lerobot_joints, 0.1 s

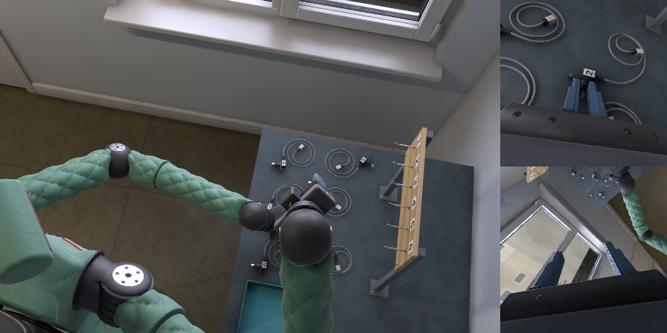R joints 52 115 9 107 -53 99 136, 336 -587 766, 64 14 -76, -73 43 -54, 70. L joints 56 -19 -85 84 -148 56 35, 501 -615 16, 23 -72 -65, -94 -35 5, 14. Torso joints 614. Camera -70 -592 1791, 38 11 -92, 35 -94 3
{"right_j1.pos": 51.6, "right_j2.pos": 114.8, "right_j3.pos": 8.6, "right_j4.pos": 106.6, "right_j5.pos": -53.0, "right_j6.pos": 98.6, "right_j7.pos": 135.8, "right_grip.pos": 64, "left_j1.pos": 55.8, "left_j2.pos": -18.5, "left_j3.pos": -85.4, "left_j4.pos": 84.1, "left_j5.pos": -148.0, "left_j6.pos": 56.4, "left_j7.pos": 34.7, "left_grip.pos": 13, "t1.pos": 614.1}

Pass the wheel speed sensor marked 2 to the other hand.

{"right_j1.pos": 51.5, "right_j2.pos": 114.8, "right_j3.pos": 8.6, "right_j4.pos": 106.6, "right_j5.pos": -53.0, "right_j6.pos": 98.6, "right_j7.pos": 135.8, "right_grip.pos": 64, "left_j1.pos": 56.0, "left_j2.pos": -18.5, "left_j3.pos": -85.3, "left_j4.pos": 84.1, "left_j5.pos": -147.8, "left_j6.pos": 56.7, "left_j7.pos": 34.6, "left_grip.pos": 0, "t1.pos": 614.1}
